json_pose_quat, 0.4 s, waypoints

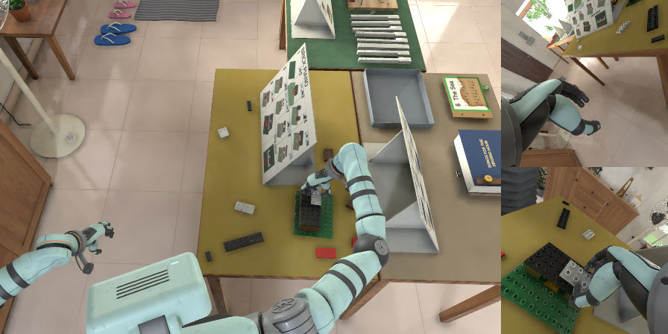R 487 -453 857, -23 -1 -97, 34 94 -9, 18, tips 14 16 91, 14 55 92, 5 37 58. L 448 201 917, 0 0 -100, -82 57 0, 39, tips 12 -13 104, 18 -65 105, 3 -65 105. Base. Camera -40 -119 2014, 50 -11 -86, -22 -98 0
{"right": {"position": [0.487, -0.453, 0.857], "rotation": [0.111, -0.178, -0.977, 0.027], "gripper": 0.018, "thumb": [0.014, 0.016, 0.091], "index": [0.014, 0.055, 0.092], "middle": [0.005, 0.037, 0.058]}, "left": {"position": [0.448, 0.201, 0.917], "rotation": [0.001, 0.461, -0.887, 0.001], "gripper": 0.039, "thumb": [0.012, -0.013, 0.104], "index": [0.018, -0.065, 0.105], "middle": [0.003, -0.065, 0.105]}, "base": [0.000, 0.000, 0.000]}

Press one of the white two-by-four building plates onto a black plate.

{"right": {"position": [0.488, -0.456, 0.845], "rotation": [0.112, -0.178, -0.977, 0.034], "gripper": 0.015, "thumb": [0.014, 0.017, 0.090], "index": [0.015, 0.052, 0.091], "middle": [0.005, 0.037, 0.057]}, "left": {"position": [0.447, 0.201, 0.917], "thumb": [0.013, -0.013, 0.104], "middle": [0.003, -0.066, 0.105]}}
